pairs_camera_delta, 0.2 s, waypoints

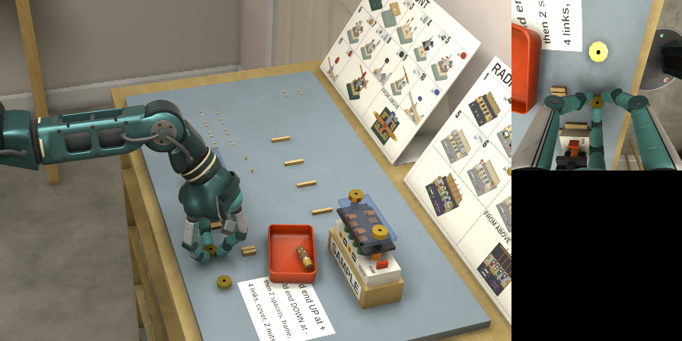R -72 127 1257, -2 80 60, -98 -12 12, 17, tips 0 -16 152, 14 8 152, -16 9 152. Base. Camera 1737, 2 -80 -61

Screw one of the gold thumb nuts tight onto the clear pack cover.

position x=+1 y=-6 z=-3 grip=-14 thumb thumb_x=+0 thumb_y=+8 thumb_z=-4 index index_x=-11 index_y=-6 index_z=-6 middle middle_x=+11 middle_y=-7 middle_z=-6 | base forward=+0 left=+0 turn_left=+0.0
